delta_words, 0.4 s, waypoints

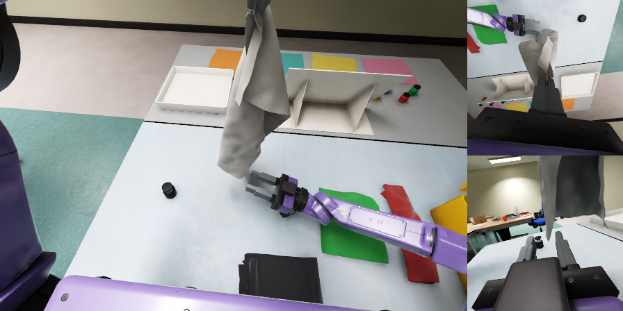R 54 530 286, -93 -14 33, 33 0 94, 36. L 35 100 332, 2 98 17, -91 -6 42, 3. Base. Head 6 54. Camera 683, 0 81 58, 100 0 0

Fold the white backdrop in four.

R left 31 up 4 away 15 tipaway 0 L right 0 open 3 B500500500
